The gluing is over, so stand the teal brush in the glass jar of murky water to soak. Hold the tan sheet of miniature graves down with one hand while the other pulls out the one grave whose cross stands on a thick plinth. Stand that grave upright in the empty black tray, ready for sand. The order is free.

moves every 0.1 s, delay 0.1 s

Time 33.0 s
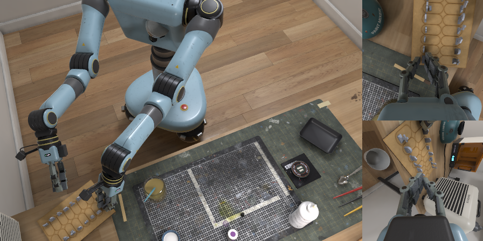C560 R399744329517559421513420442000e402733449 L434754319471590467432505573018e485716408

R504509495499501500500 L501494501
R503508495499502500500 L501488503
R503508496500502500500 L498481509
R503508496 L494480517501501500500
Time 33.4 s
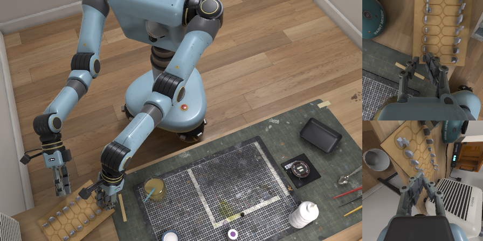C560 R401748326516559421512419442000e403732449 L434750321471590467432505573018e484718409

R502510497 L486484526503502500497
R501511498 L480490532504502500500
R500510499 L479496530503502501500
R500508500 L482500524503502501500
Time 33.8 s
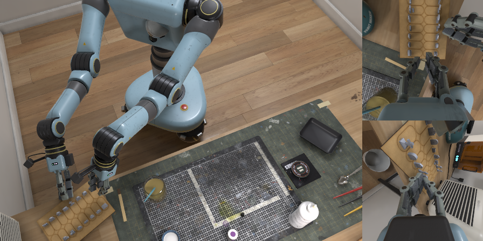C560 R401752325516559421511419442000e403731448 L426745332470591471434502575015e480724413

R500506500 L488504514
R500505500 L494505504
R500503501 L498503501
R500502501 L499500500
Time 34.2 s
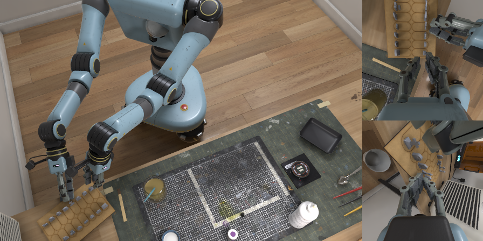C560 R401755325516559421512419442000e403732449 L423747336469591473434500576015e478725414

hold
hold
hold
R500501500 L498502501499499499500
R500503500 L495505501498499499500
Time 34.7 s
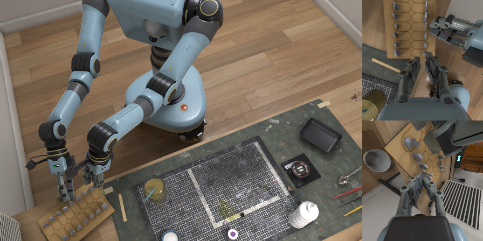C560 R401755325516559421511419442000e403732449 L423747336470591473434501575015e477725415

R500504501 L493508500498499499500
R500505501 L495510499499499499500
L496510498
L497509498
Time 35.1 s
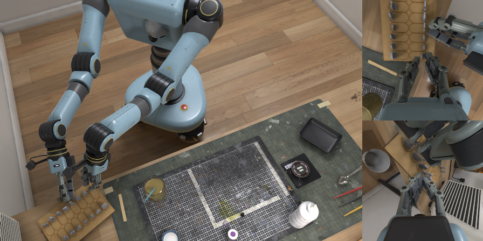C560 R401755325516558420511419443000e403733449 L420751335471591471433503574015e476726416

L498506498
L499504499
L499502499
hold
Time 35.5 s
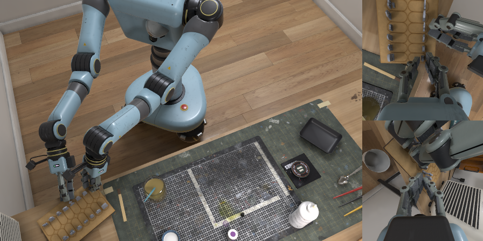C560 R401755325516558420511419443000e403733449 L420754335471591471433503574015e476726416

hold
L500499500
L500499500500500500485
R500506500
R500507500
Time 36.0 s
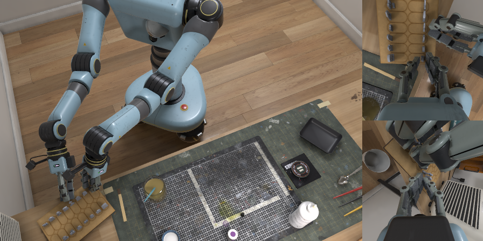C560 R401755325516558420511419443000e403733449 L419753335471591471433503574008e476726416

R500508501
R500509501
hold
hold
